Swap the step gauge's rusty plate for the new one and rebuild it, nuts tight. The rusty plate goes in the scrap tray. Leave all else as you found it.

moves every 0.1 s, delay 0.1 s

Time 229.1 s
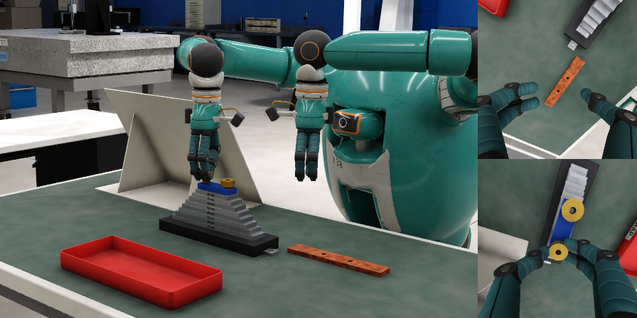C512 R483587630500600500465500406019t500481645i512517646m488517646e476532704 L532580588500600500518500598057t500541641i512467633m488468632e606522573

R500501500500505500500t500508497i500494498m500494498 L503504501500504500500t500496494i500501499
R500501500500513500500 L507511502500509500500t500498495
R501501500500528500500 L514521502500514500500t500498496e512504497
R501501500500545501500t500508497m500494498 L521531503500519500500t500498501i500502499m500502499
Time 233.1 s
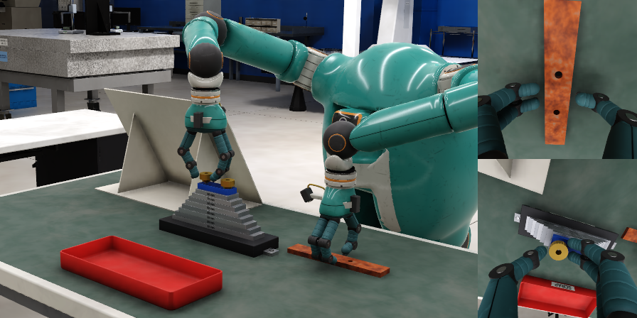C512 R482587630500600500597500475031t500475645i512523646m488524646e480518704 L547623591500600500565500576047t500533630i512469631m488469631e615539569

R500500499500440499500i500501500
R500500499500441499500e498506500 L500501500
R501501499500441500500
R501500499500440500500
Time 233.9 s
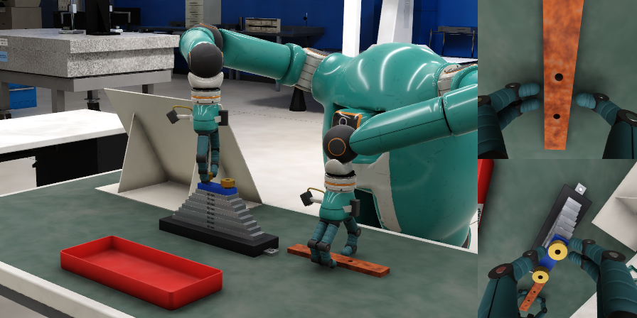C512 R483587630500600500503500600032t500475645i512524646m488524647e478525704 L547624591500600500565500576047t500533629i512469631m488469630e614540568

R501500500500440500500
R501500501500440500500
R501501501500441499500
R500500500500441499500
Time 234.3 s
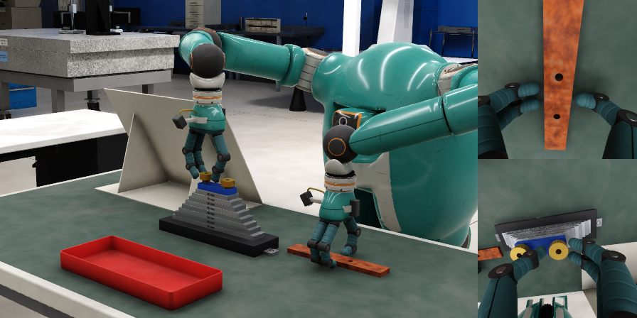C512 R483587630500600500424500565032t500475645i512524646m488524647e477528704 L547624591500600500565500576047t500533629i512468630m488469630e614539569

R500500500500440500500
R500500500500440500500
R500500501500440500500e499502501
R500501501500441499500
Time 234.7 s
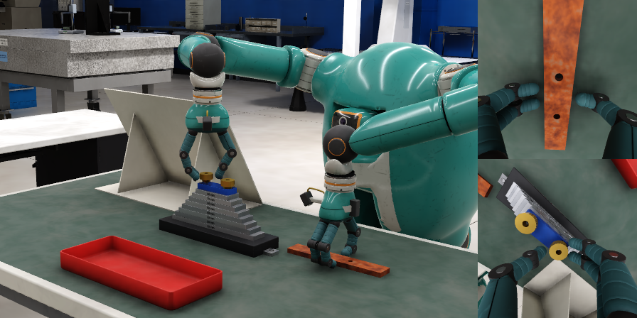C512 R483587630500600500402500480032t500475645i512524646m488524647e477531704 L547624591500600500565500576047t500533629i512468630m488469630e614539569

R500500501500441499500
R499500500500440500500
R499500500500440500500
R500500500500456500500
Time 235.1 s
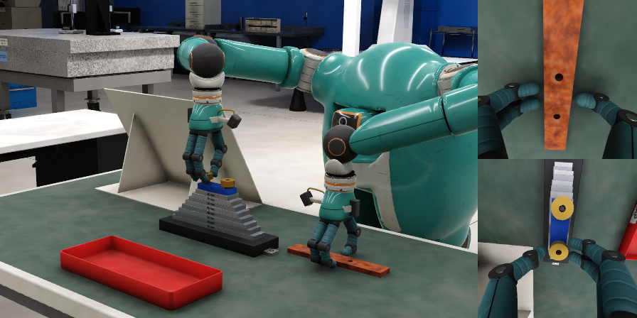C512 R483587630499600500454500411032t500475645i512524646m488524647e476532704 L547624591500600500565500576047t500533629i512468630m488469630e614539569

R500500500500480500500
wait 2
Rt500501500m500499500 Li500501500
Rt500505500i500496500m500495500 L500502500t500496500i500505500m500505500
R500500500500501500500
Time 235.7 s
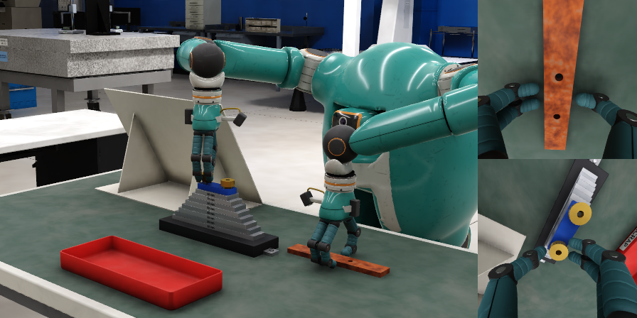C512 R483587630499600500482500402032t500475645i512524646m488524647e476533704 L547624591500600500565500576047t500533629i512468630m488469630e614539569

Rt500505500i500496500m500495500 L500503500t500494500i500505500
R500500500500503500500t500503500i500496500m500496500 Lt500495500i500505500m500505500
R500500500500513500500t500503499i500498499m500497499 Li500505500m500505500
R500500500500525500500t500510496i500493498m500492497 L501502500t500502500i500505500
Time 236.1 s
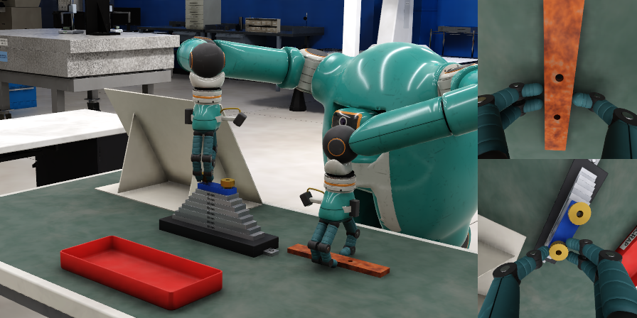C512 R483587630499600500479500402022t500480645i512520646m488520647e476533704 L547624591500600500565500576036t500527629i512474630m488474630e614540569

R500500499500540500500e501494500 Lt500503501i500500501m500504501
R501500499500553500500t500509496i500494498m500492497 Lt500493498i500506498m500506498
R500500499500558500500t500511496i500493498m500491497 Lt500483493i500512495m500512495
R500500499500559500500t500512495i500492497m500490497 Lt500477488i500518491m500518491
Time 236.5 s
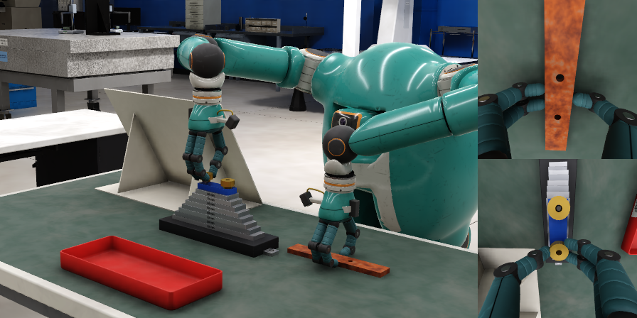C512 R483587630500600500430500429018t500483644i512518646m488518646e476531704 L547624591500600500565500576033t500527629i512477630m488477630e614540569

R500500499500560500500t500514494i500490496m500488496 Li500518491
R500500499500560500500t500516493i500489496m500487496 Lt500477488i500520491m500520491
R500500499500560501500t500517493i500488496m500487495e502492499
R500500500501560501500t500518492i500487496m500486495
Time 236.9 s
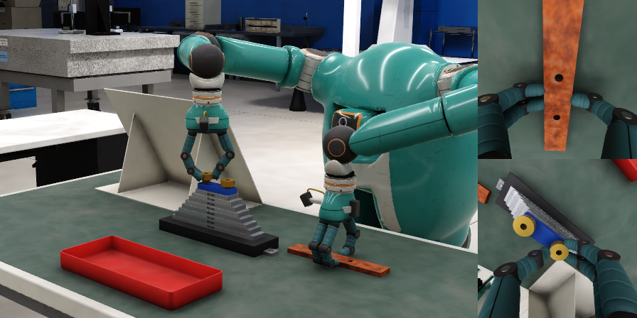C512 R483587630500600500401500510017t500483644i512517645m488517646e477530704 L547624591500600500565500576030t500525628i512477630m488478630e614540569

R499499500500560500500 L500497500
R499500500500560500500t500517493i500488496 L501491500
R499500500500560500500 L500483500
R500499501500560500500t500515494i500490496m500488496e502493500 L499478500
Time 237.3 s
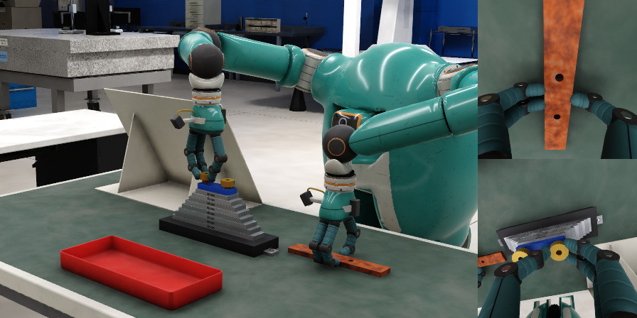C512 R483587629500600500446500584017t500483644i512517645m488517646e477528704 L548623591500600500565500576029t500525629i512478630m488478630e614539568

R500500501500559500500t500514494 L499483500
R500500501500559501500i500491497m500489497
R500500501500560501500t500513495m500490497e503491499 L501497501
R500500501500560500500i500492497 L500498501
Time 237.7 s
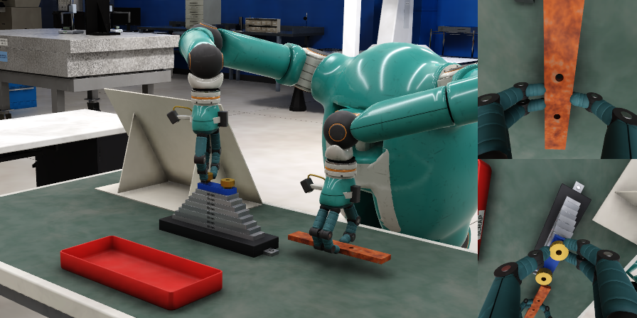C512 R482587629500600500533500595017t500483644i512517645m488517646e478525704 L547617591500600500565500576029t500525629i512478630m488478630e616536569

R500500501500559500500t500512496m500491497
R500500501500560500500t500511496i500493498m500492497
R500500501500560500500 Lt500477486i500520490
R500500501500560500500t500510496i500494498m500493497e504490499
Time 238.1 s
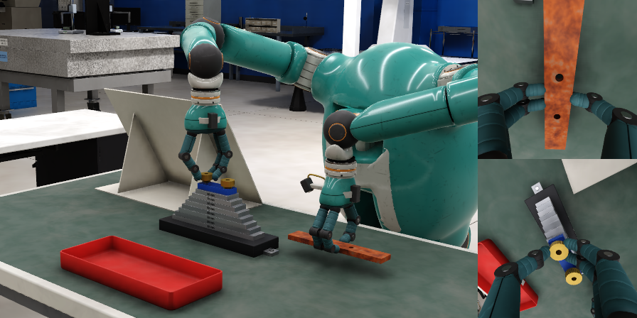C512 R482587630500600500594500533017t500483645i512517646m488517646e479522704 L547617591500600500565500576029t500525629i512478630m488478630e616536569

R501500501500560500500m500493498
R501500501500559500500t500509497i500494498
R501500501500559500500
R501500500500556500500
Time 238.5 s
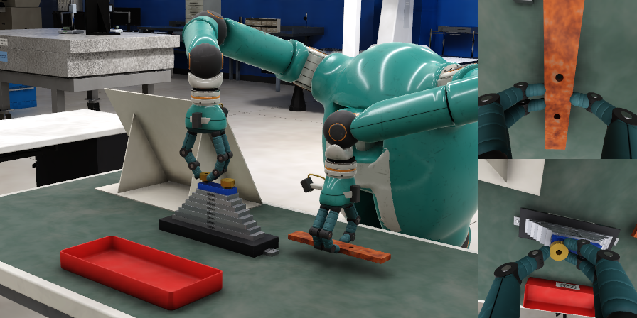C512 R482587630500600500585500447018t500483645i512517646m488517646e481518704 L547617591500600500565500576029t500525629i512478630m488478630e616536569

R500500500500535500500
R500500500500512500500
R500500500500502500500t500508497i500495498m500494498
hold
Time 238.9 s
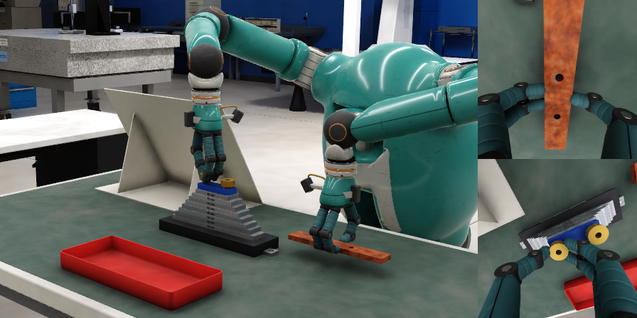C512 R483587630500600500546500411018t500482645i512517646m488517646e482515704 L547617591500600500565500576029t500525629i512478630m488478630e616536569

Rt500506498i500497499m500496499 L501497499
R500500500500499500500t500502500i500499500m500499500 L506493493
R500500500500497500500t500499500i500501500m500501500 L512487486
R500500500500487500500t500498500i500502500m500502500 L521479477
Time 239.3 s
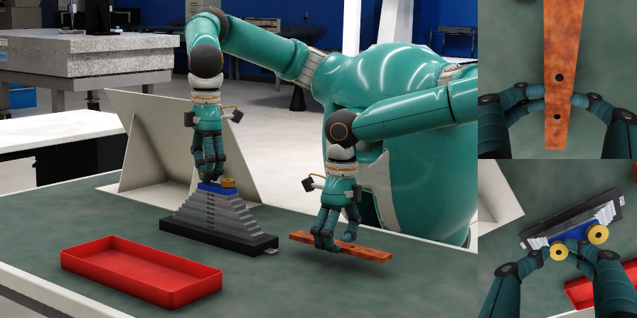C512 R483587630500600500546500411019t500482645i512518646m488518647e482515704 L548616589500600500565500576029t500525629i512478630m488478630e617536569

R500500500500475500500t500497500i500503500m500503500 L528472469
R500500500500460500500t500496500i500504500m500504500 L533468463
R500500500500447500500t500495500i500504500m500505500 L534467461500500499500
R499500499500441500500i500503500 L534467461
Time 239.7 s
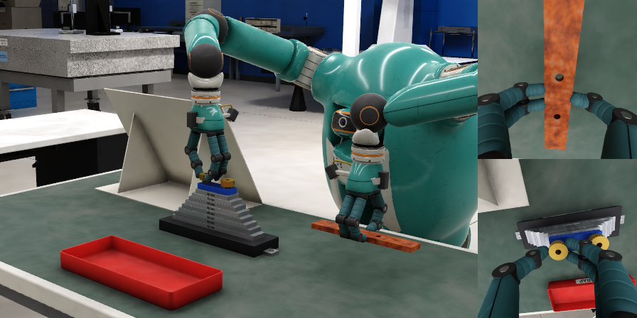C512 R483587630500600500575500434025t500478645i512521646m488521647e481517704 L559606576500600500565500576029t500525629i512478630m488478630e632530570

R499501500500440500500i500502500e498506499 L534467461
R500501499500441500500 L534467461
R501500499500441500500 L534466462
R501501500500440500500 L533468463
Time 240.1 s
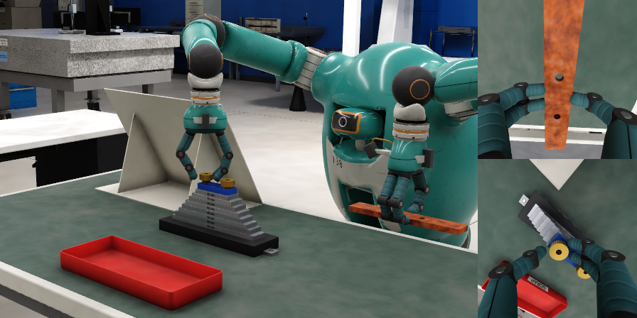C512 R482587630500600500599500517032t500475645i512524646m488524647e480520704 L574592559500600500565500576029t500525630i512478630m488478630e647526575

R500500500500440499500 L531470466
R500500500500440500500 L524476474
R501499500500440500500 L516484482
R501500500500441500500 L507491491
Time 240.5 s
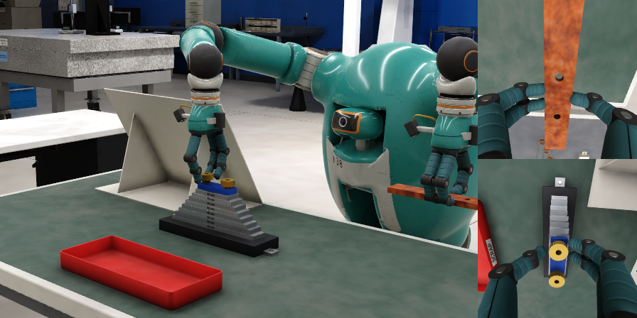C512 R483587629500600500548500588032t500475645i512524646m488525647e478524704 L587580544500600501565499576029t500525630i512478630m488478630e653524578

R501500500500441499500
R501500501500440500500e499503500
R501500501500440500500
R501499501500441500500
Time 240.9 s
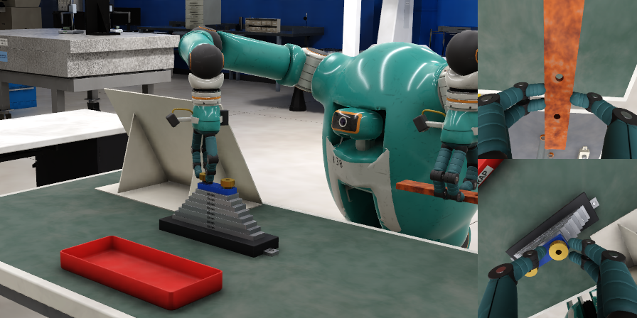C512 R483587629500600500461500592032t500475645i512524646m488525647e478527704 L588578542500600501565499576029t500525630i512478630m488478630e654524578

R500500501500440499500
R500501501500440499500
R500501501500441500500
R500500501500441500500
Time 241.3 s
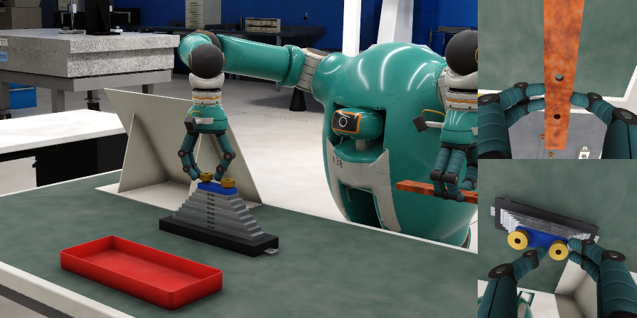C512 R483587630500600500404500527032t500475645i512524646m488525647e477530704 L588578542500600500565500576029t500525630i512478630m488478630e654524578

R500500501500440499500
R500500501500440499500e499502501
R500499501500440500500
R500499501500440500500
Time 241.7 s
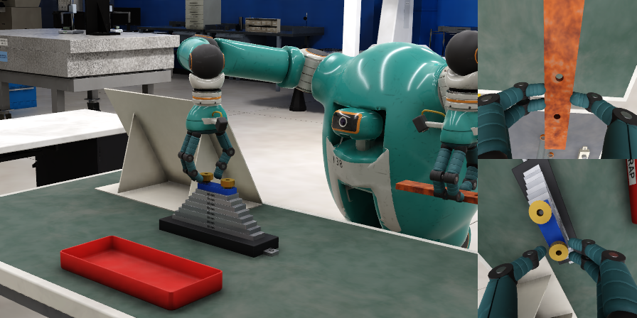C512 R483587630500600500419500442032t500475645i512524646m488525647e476532704 L588578542500600500565499576029t500525630i512478630m488478630e654524578

R500500501500445499500
R499501501500466499500
R499500500500488500500
hold
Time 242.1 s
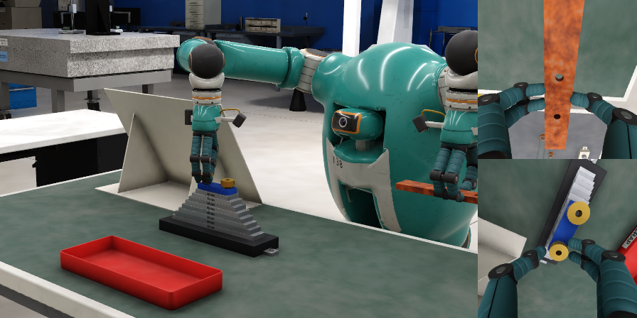C512 R483587630500600500480500402032t500475645i512524646m488525647e476533704 L588578542500600500565500576029t500525630i512478630m488478630e654524578

hold
Rt500504500i500497501m500496500
Rt500505500i500496501m500495500
R500500501500501500500t500505500i500496500m500495500 Lt500477485
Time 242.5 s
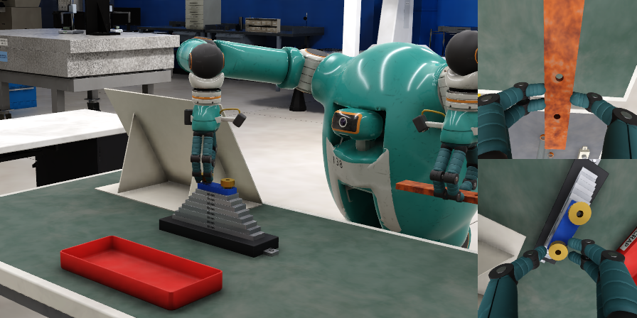C512 R483587630500600500481500402029t500477645i512523647m488523647e476533704 L588578542500600500565500576029t500525630i512478630m488478630e654524578

R501500501500503500500t500501500i500499500m500499500
R501500500500513500500t500509497i500492498m500493498
R500500500500525500500t500518493i500485495m500486495
R500500500500540500500t500520491i500484494m500484494
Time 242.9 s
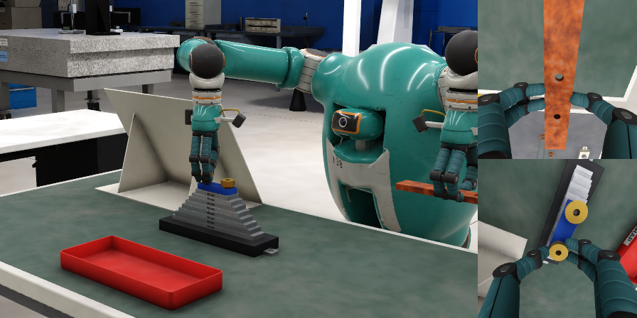C512 R483587630500600501467501405019t500482645i512518646m488518646e476533704 L588578542500600500565500576029t500525629i512478630m488478630e654524578

R501500500500553501500t500517492i500488495m500487495e501494500
R500500500500558501500t500512495i500491497m500491497
R500499500500559500500t500513495m500490497
R500499500500560500500t500514495i500489497m500489497
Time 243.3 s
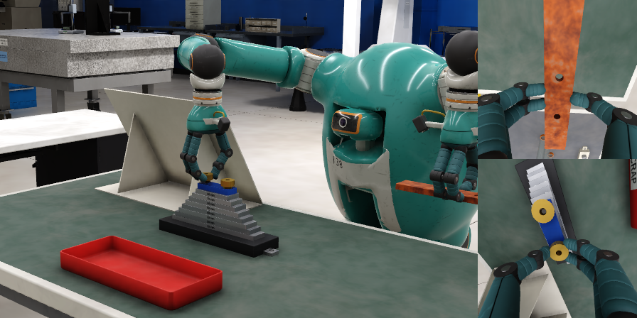C512 R483588630500600501410500456017t500483644i512516646m488517646e476531704 L588578542500600500565499576029t500525629i512478630m488478630e654524578

R500500500500560501500t500515494i500488496m500488496
R500500500500560501500i500489496e502492500
R500500500500560500500t500513495i500491496m500490496
R500500500500560500500t500511496i500492497m500491497
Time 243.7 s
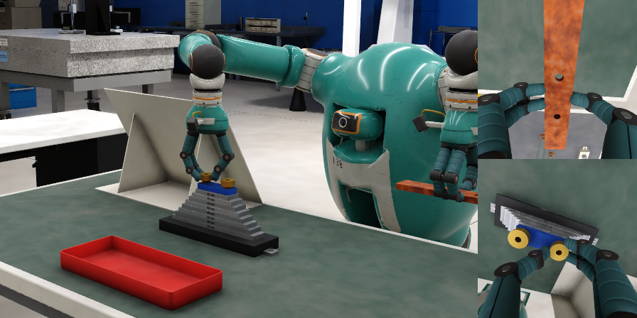C512 R483587629500600500410500543017t500483644i512517646m488517646e477529704 L588578542500600500565500576029t500525629i512478630m488478630e654524578

R499500500500560500500t500510496m500492497
R500500501500559501500t500509497i500493498m500492498
R500500501500560501500
R500500501500560500500m500493498e502491500
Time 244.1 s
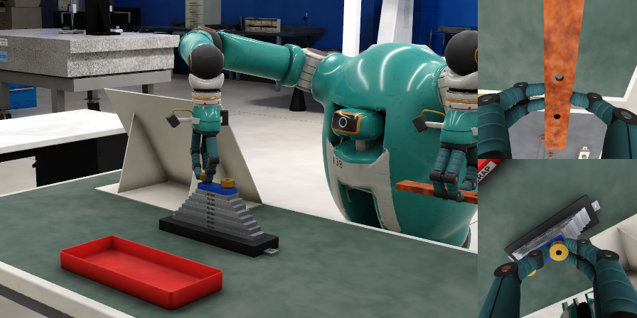C512 R483588629500600500477500597018t500483645i512517646m488517646e478527704 L588578542500600500565499576029t500525629i512478630m488478630e654524578

R500500501500560500500
R500500501500559500500t500509497i500494498m500494498
R500500501500559500500t500508497
R500500501500560500500i500495498
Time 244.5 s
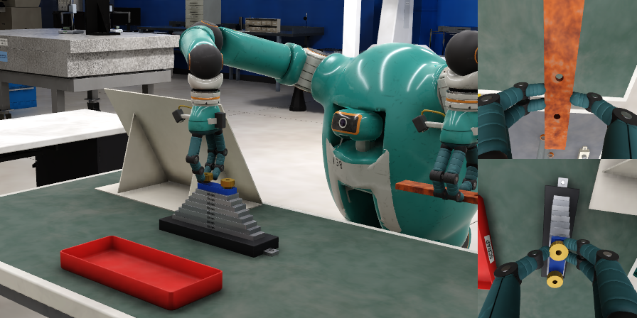C512 R482588630500600500562500579018t500482645i512517646m488517646e478524704 L588578542500600500565500576029t500525629i512478630m488478630e654524578

R500500501500560501500t500507497m500495498
R500500501501559501500
R501500501500560500500m500494498e504490500
R500500501500560500500t500510497i500493498m500493498
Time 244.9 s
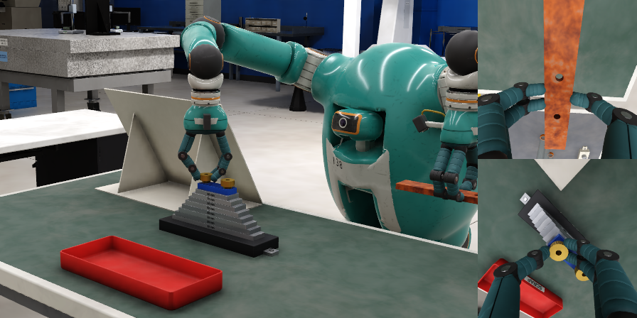C512 R482588630500600501600500500018t500482645i512517646m488517646e479521704 L588578542500600500565500576029t500525629i512478630m488478630e654524578

R500499501500560500500t500513495i500491497m500491497
R501499500500560500500t500514495m500490497
R501500500500556501500t500513495
R500499500500534501500t500512495i500492497m500491497
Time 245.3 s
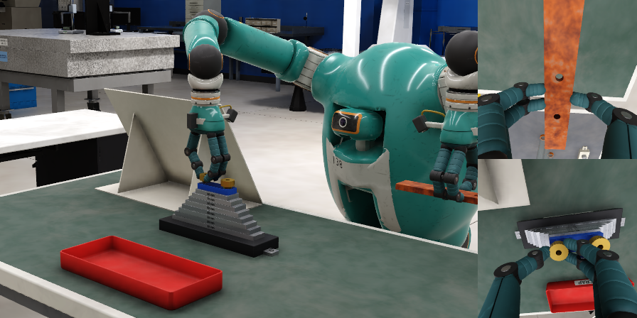C512 R483588630500600500563500422017t500483645i512516646m488517646e481517704 L588578542500600500565499576029t500525629i512478630m488478630e654524578

R500499500500512500500t500511496m500492498
Rt500508497i500495498m500494498
Rt500507498i500496499m500495499
Rt500506498m500496499
Rt500502500i500499500m500499500 Lt500477484i500519491
R500500500500497500500t500499500i500501500m500501500
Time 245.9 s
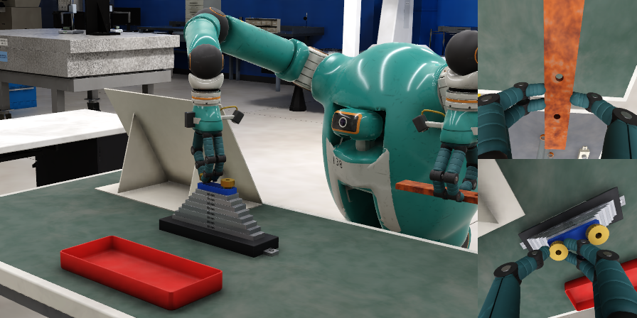C512 R483588630500600501546501411018t500482645i512517646m488517646e482516703 L588578542500600500565500576029t500525629i512478630m488478630e654524578

R499500500500487500500t500498500i500502500m500502500
R499500500500475500500t500497500i500503500m500503500
R500500500500459499500t500496500i500504500m500504500
R500500500500447499500t500496500i500505500m500505500e497506501
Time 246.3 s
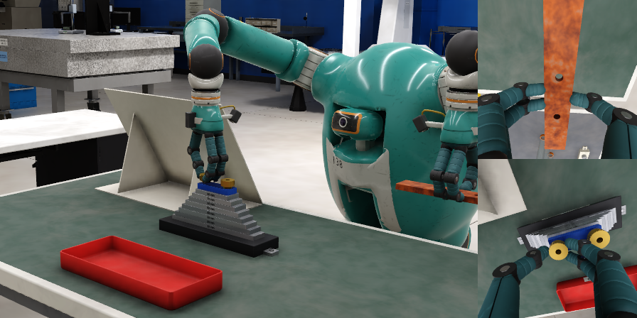C512 R482588630500600501562501422023t500479645i512519646m488519647e481517703 L588578542500600500565500576029t500524629i512478631m488478631e654524578

R499500500500442500500t500497500
R500500500500440500500t500498500
R501500499500440499500
R500500500500440499500
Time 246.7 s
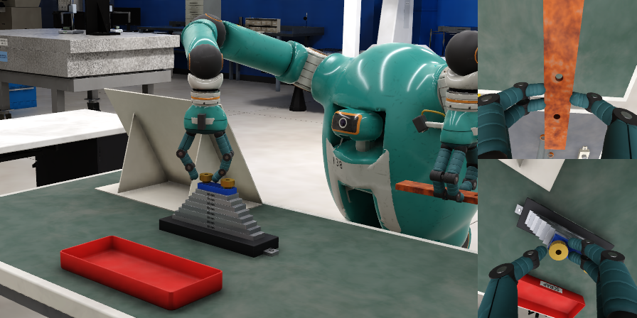C512 R482588630500600501600500495032t500475646i512524646m488524647e480520704 L588578542500600500565500576029t500524629i512478631m488478631e654524578

R500500500499440500500
R501500500499441500500
R501500500500441500500e499505499
R501500499500440500500
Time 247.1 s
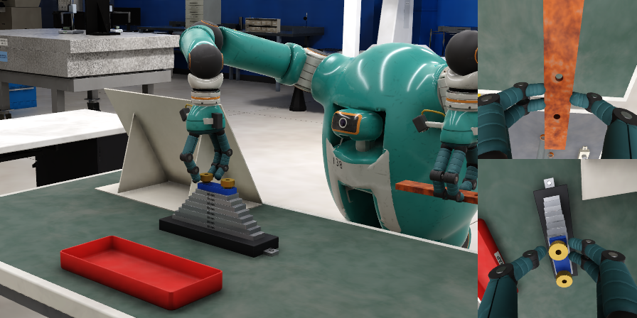C512 R482588630500600500566500575032t500475646i512524646m488524647e478524704 L588578542500600500565500576029t500524629i512478631m488478631e654524578

R501500500500440500500
R501501501500440499500
R501500501500440499500
R501500501500441500500e499503500
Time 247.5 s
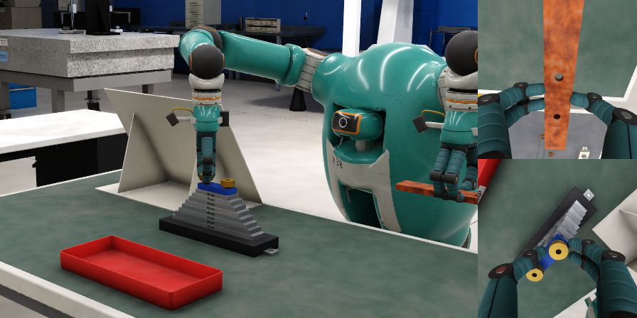C512 R483588629500600500482500598032t500475646i512524646m488524647e478527704 L588578542500600500565499576029t500524629i512478631m488478631e654524578

R501499500500441500500
R500499501500441500500
R500500501500440499500
R500501501500440499500
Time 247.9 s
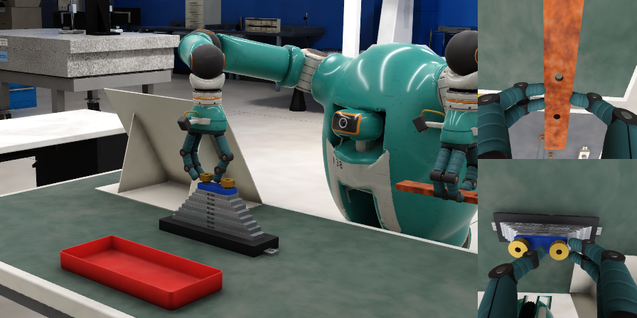C512 R483587630500600500412499548032t500475646i512524646m488524647e477529704 L588578542500600500565499576029t500524629i512478631m488478631e654524578

R500501501500441500500
R500499501499441500500e499502501
R500500501500440499500
R500500501500440499500
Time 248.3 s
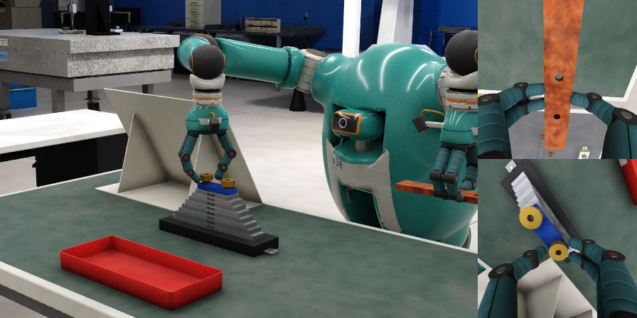C512 R483588630500600500408500461032t500475646i512524646m488524647e476531704 L588578542500600500565500576029t500524629i512478631m488478631e654524578

R500501501500440500500
R499499501500445500500
R499499501500466500500
R500500501500487500500
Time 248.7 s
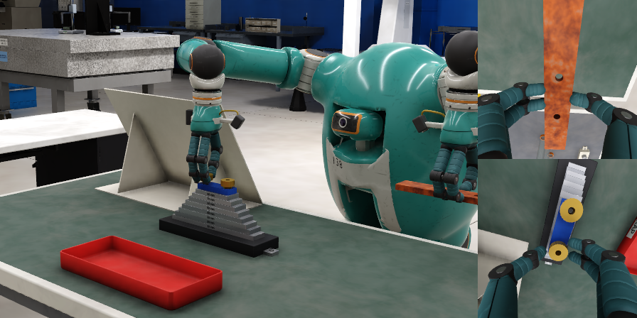C512 R483588630500600500471500404032t500475646i512524646m488524647e476533704 L588578542500600500565499576029t500524629i512478631m488478631e654524578

hold
R500500500
Rt500504500i500496500m500496500
R500500500500501500500t500505500i500495500m500495500
